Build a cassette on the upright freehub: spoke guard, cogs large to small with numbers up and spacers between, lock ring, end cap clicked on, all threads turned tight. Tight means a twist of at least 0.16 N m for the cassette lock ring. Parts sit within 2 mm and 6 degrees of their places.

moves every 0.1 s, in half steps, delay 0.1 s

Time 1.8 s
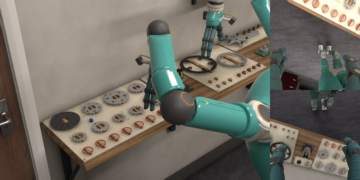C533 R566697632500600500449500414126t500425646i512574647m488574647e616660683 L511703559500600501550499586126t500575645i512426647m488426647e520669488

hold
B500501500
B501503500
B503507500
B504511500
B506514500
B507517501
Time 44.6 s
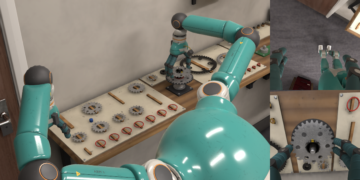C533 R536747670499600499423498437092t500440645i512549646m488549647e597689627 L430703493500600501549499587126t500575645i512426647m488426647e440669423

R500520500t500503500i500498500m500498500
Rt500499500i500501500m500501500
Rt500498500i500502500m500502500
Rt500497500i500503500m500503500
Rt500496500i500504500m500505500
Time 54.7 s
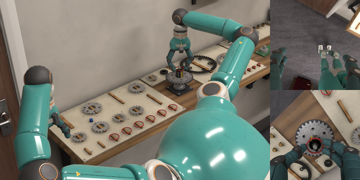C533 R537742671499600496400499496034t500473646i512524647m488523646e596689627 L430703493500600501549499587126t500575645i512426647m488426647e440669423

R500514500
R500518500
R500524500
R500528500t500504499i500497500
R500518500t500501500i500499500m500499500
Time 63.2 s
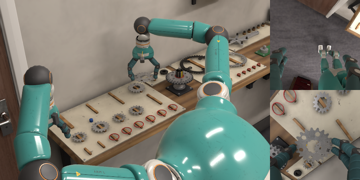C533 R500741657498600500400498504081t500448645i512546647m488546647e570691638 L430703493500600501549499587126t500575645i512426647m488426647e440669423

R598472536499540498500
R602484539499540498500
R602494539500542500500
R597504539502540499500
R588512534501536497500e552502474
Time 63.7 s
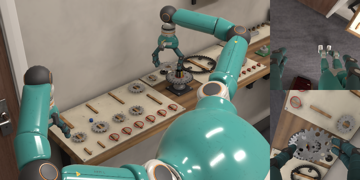C533 R527736667498600501409498542081t500448645i512546647m488546647e590689631 L430703493500600501549499587126t500575645i512426647m488426647e440669423

R554526521499524498500
R519536509
R503528503
hold
hold
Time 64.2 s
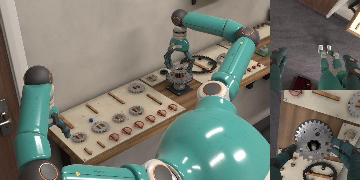C533 R537742671500600501416499554081t500448645i512546647m488546647e597689627 L429703493500600501549499587126t500575645i512426647m488426647e440669423

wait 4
R497500499
hold
hold
hold
R502504499
R503510501
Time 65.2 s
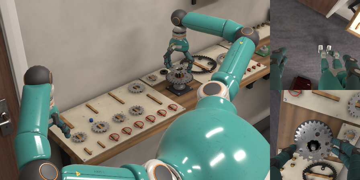C533 R536742671500600501416499554081t500448645i512546647m488546647e597689627 L430703493500600501549499587126t500575645i512426647m488426647e440669423

R503516501
R500518500
R500524500
R500528500t500508501i500495500m500494500
R500520500t500503500i500498500m500498500
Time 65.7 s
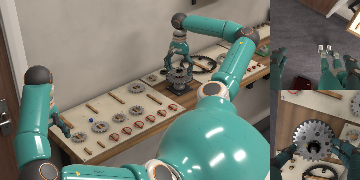C533 R537747671500600501416499554081t500448645i512546647m488546647e597689627 L430703493500600501549499587126t500575645i512426647m488426647e440669423

Rt500499500i500501500m500501500
Rt500498500i500502500m500502500
Rt500497500i500504500m500504500
Rt500496500i500505500m500505500
Rt500497500i500506500m500507500
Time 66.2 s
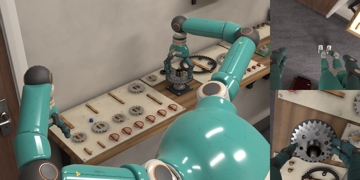C533 R537749671500600501416499554085t500446645i512548647m488548647e597689627 L430703493500600501549499587126t500575645i512426647m488426647e440669423

Rt500499500m500505500
Rt500501500
hold
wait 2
R500474500
R498446496t500506500i500496500m500496500
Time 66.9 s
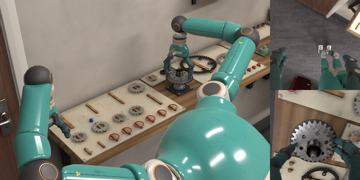C533 R537749671500600501416499554093t500444645i512554647m488554647e597689627 L430703493500600501549499587126t500575645i512426647m488426647e440669423

R489434485501498502500t500514500i500488500m500488500
R474440468500494500500
R456464443499488498500i500488500m500488500
R439488425500484500500i500488500m500488500
R433504416500484500500t500503500i500489500m500488500
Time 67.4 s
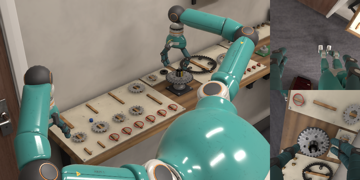C533 R531735664499600501413499550069t500457645i512543647m488543647e596688627 L430703493500600501549499587126t500575645i512426647m488426647e440669423

R432510415500484500500t500504500i500495500m500495500
R433514416500484500500t500509500i500496500m500495500
R434518418498484501500t500507500i500495499m500495499
R434522418498482501500t500502500i500498500m500498500
R435522416497482499500t500503500i500497500m500497500
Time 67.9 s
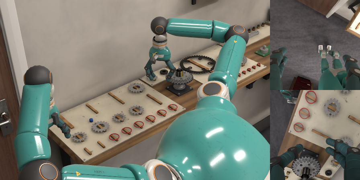C533 R513738641499600501407499536051t500465645i512532647m488532647e587689632 L430703493500600501549499587126t500575645i512426647m488426647e440669423

R435522416498484501500t500512498i500491499m500491499
R434522418498484501500t500503500i500498500m500498500e424500517
R434522418500484500500i500502500m500502500
R434522418500484500500
R436524417498482501500
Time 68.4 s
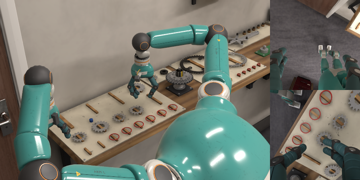C533 R494744618499600501402499521040t500470645i512527646m488527646e566689638 L430703493500600501549500587126t500575645i512426647m488426647e440669423

R436522417498482501500m500502500
R433522416498484501500
R433522416499484503500e398506483
R436524417501484502500e399506476
R441526424500484500500e406512473
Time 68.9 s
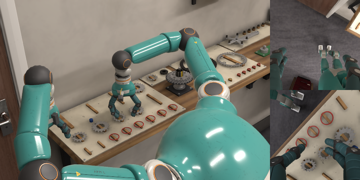C533 R476750596499600500400499505046t500468645i512531646m488531646e539692637 L430703493500600501549500587126t500575645i512426647m488426647e440669423

R458532447498488501500e435516479
R477536473
R493524490
R499508498
hold
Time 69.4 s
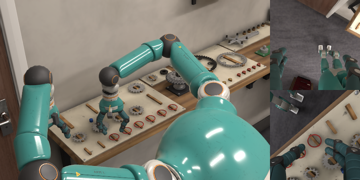C533 R466758583499600500400499497046t500468645i512531646m488531646e523696632 L430703493500600501549499587126t500575645i512426647m488426647e440669423

R500500500
R500504500
R499518498
R499532498
R499532498
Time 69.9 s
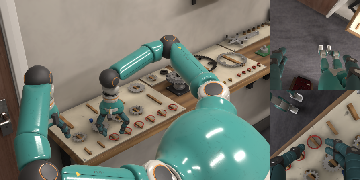C533 R466761583499600500400499497046t500468645i512531646m488531646e523696632 L430703493500600501549499587126t500575645i512426647m488426647e440669423

R502526499
R500514500
R500504500
hold
Rt500503500i500496500m500496500
Rt500504500i500495500m500495500
hold
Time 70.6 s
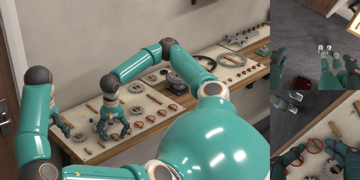C533 R466765583499600500400499497046t500468645i512531646m488531646e522699633 L430703493500600501549499587126t500575645i512426647m488426647e440669423

Rt500504500i500495500m500495500
Rt500504500i500495500m500495500
Rt500504500
Rt500499500i500495500m500495500
Rt500502500i500499500m500499500
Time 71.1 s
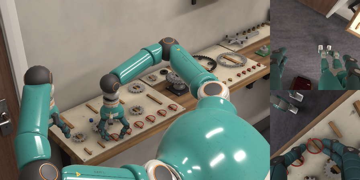C533 R466765583499600500400499497036t500471645i512523647m488523647e522699633 L430703493500600501549499587126t500575645i512426647m488426647e440669423

Rt500506499i500497499m500497499
Rt500509498i500496499m500497499
hold
R498498501i500495499m500495499
R498494501
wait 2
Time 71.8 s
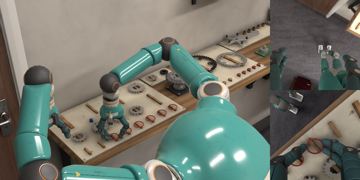C533 R466765583499600500400499497034t500472645i512523647m488523647e522699633 L429703493500600501549499587126t500575645i512426647m488426647e440669423

hold
R505476506
R515456517
R535462543
R556480569e588484528
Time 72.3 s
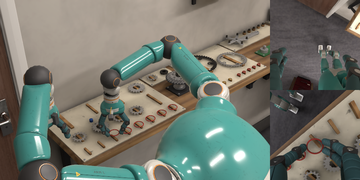C533 R468759585499600500400499497034t500472645i512523647m488523647e525697633 L429703493500600501549499587126t500575645i512426647m488426647e440669423

R566490582e602484526
R564492583
R564494581
R565494580500498500500
R566490582
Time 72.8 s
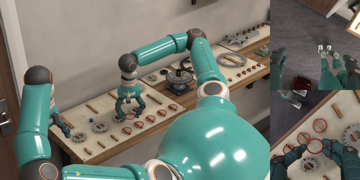C533 R484756605498600499400498497034t500472645i512523647m488523647e552693639 L430703493500600501549499587126t500575645i512426647m488426647e440669423

R564486583500500500500
R564480581
R563472579
R562464577500500500500
R560458574
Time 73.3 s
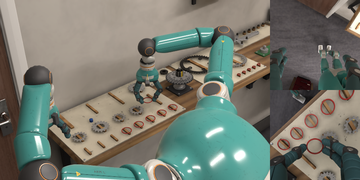C533 R502751628498600499400498496034t500472645i512523647m488523647e578691636 L430703493500600501549499587126t500575645i512426647m488426647e440669423

R558454573
R558452573
R558458574500500500500
R562464577e531502486
R564476581
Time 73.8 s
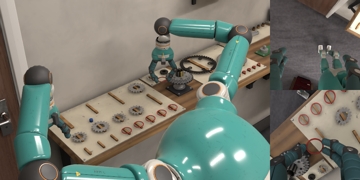C533 R519739648497600498400497496034t500472645i512523647m488523647e592688629 L430703493500600501549499587126t500575645i512426647m488426647e440669423

R563488579500500500500
R561502575
R553514568
R533528544
R513536518
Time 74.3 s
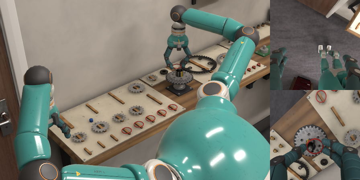C533 R535737668497600498400497496034t500472645i512523647m488523647e597688627 L430703493500600501549499587126t500575645i512426647m488426647e440669422

R502524504
hold
hold
hold
R500506500
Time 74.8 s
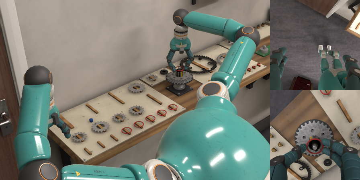C533 R537742671497600498400497496034t500473645i512523647m488523647e598688626 L430703493500600501549499587126t500575645i512426647m488426647e440669423

R500510500
R500514500
R500514500
R500520500
R500524500t500505499i500495499m500496499
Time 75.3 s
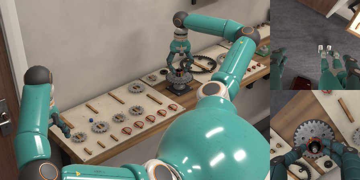C533 R537745671497600498400497496034t500472645i512523647m488523647e598688626 L430703493500600501549499587126t500575645i512426647m488426647e440669423

R500516500t500502500i500498500m500499500
Rt500499500i500501500m500501500
Rt500498500i500502500m500502500
Rt500497500i500504500m500504500
Rt500497500
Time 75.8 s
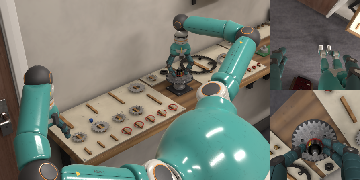C533 R537748671498600498400497496037t500471645i512525647m488525647e598688626 L430703493500600501549499587126t500575645i512426647m488426647e440669423

Rt500497500
Rt500497500
hold
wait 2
R500474500t500490500i500510500m500510500
R496446500t500479500i500519500m500518500
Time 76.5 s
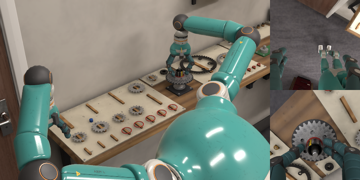C533 R537747671498600498400498496044t500467645i512528647m488528647e598688626 L430703493500600501549499587126t500575645i512426647m488426647e440669423

R473440499500496500500t500479500i500523500m500523500
R447450500502492499500t500488500
R419470502502488499500i500509499
R398492503500484500500
R391512502500482500500
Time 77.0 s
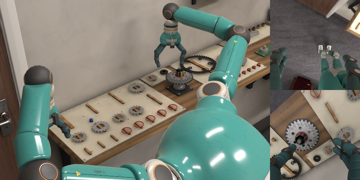C533 R524735671498600499401498489087t500447646i512551647m488551647e589689631 L430703493500600501549499587126t500575645i512426647m488426647e440669423

R393524503502482499500
R402542503503484501500
R409558502501486502500e426518516
R417570501501486502500e429518513
R426572501503488501500e433518509
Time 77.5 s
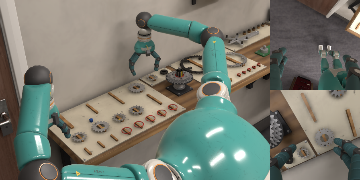C533 R497746672498600499404498474088t500447646i512551647m488552647e566693639 L430703493500600501549499587126t500575645i512426647m488426647e440669423

R450564501503492501500e454518506
R476550500e480520505
R494528501e493510503
R500510500500500500500
hold
